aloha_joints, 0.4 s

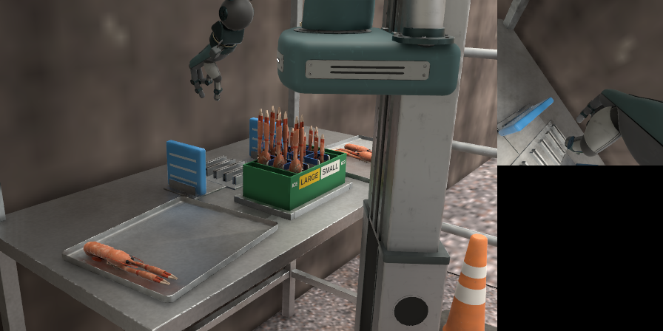R joints 51 34 138 -33 -22, 331 -329 259, -12 -22 -97, 84 -54 2, 19, tips 15 23 124, 15 71 125, 6 43 74. Torso joints 916. Base. Camera 150 1012 522, 6 -95 -32, -100 -6 0
[0.885, 0.596, 2.416, -0.571, -0.392, 0.19, 0.015, 0.023, 0.124, 0.015, 0.071, 0.125, 0.006, 0.043, 0.074, 0.916, 0.000, 0.000, 0.000]

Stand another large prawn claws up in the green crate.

[0.887, 0.595, 2.417, -0.572, -0.393, 0.19, 0.015, 0.023, 0.124, 0.015, 0.070, 0.125, 0.006, 0.043, 0.074, 0.916, -0.016, 0.002, -0.212]
